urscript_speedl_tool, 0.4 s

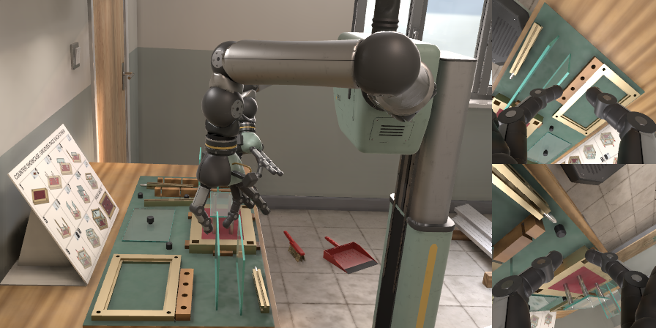R 37 568 1553, 8 86 -50, 87 -31 -38, 25, tips 0 -22 145, 23 100 131, 0 20 146, -23 99 133. L -32 437 938, 0 100 1, -79 0 -62, 26, tips 0 23 145, 23 -102 129, 0 -21 146, -23 -99 132. Base. Camera 656, 2 32 95, 100 -5 0

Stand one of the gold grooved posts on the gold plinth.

speedl(in_tool([0.017, -0.010, -0.005, 0.04, 0.08, -0.20]), a=5) # right
rq_move(204) # right
set_thumb([0.000, 0.000, 0.000]) # right
set_index([0.000, 0.000, 0.000]) # right
set_middle([0.000, 0.000, 0.000]) # right
set_ring([0.000, 0.000, 0.000]) # right
speedl(in_tool([0.000, 0.000, 0.000, 0.00, 0.00, 0.00]), a=5) # left
rq_move(203) # left
set_thumb([0.000, 0.000, 0.000]) # left
set_index([0.000, 0.000, 0.000]) # left
set_middle([0.000, 0.000, 0.000]) # left
set_ring([0.000, 0.000, 0.000]) # left
set_base([0.000, 0.000, 0.000])
